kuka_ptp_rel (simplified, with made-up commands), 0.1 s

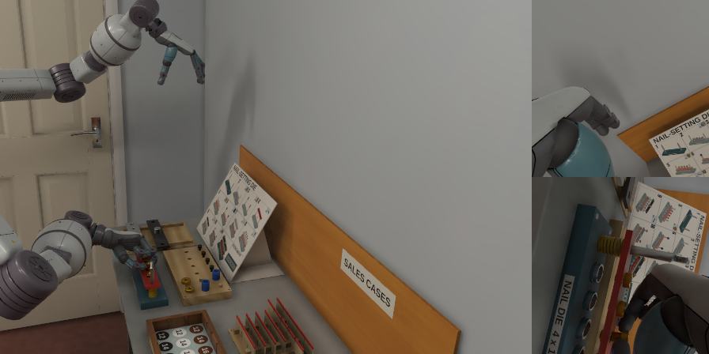R joints 44 43 -76 117 -28 -89 22, 587 -211 79, 46 -77 -44, 86 51 -1, 4, tips 25 40 133, 27 73 136, 9 56 78. L joints 93 29 -47 90 50 -103 41, 800 131 587, 0 0 -100, -100 0 0, 119, tips 22 14 152, 30 -130 154, 6 -130 154. Torso joints 547. Base. Camera 236 -1608 888, 44 83 -34, 89 -45 5

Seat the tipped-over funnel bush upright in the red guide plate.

R: PTP_REL {A1 -0.08, A2 -0.01, A3 -0.01, A4 0.02, A5 -0.09, A6 -0.03, A7 0.02}
R: GRIP(0.0)
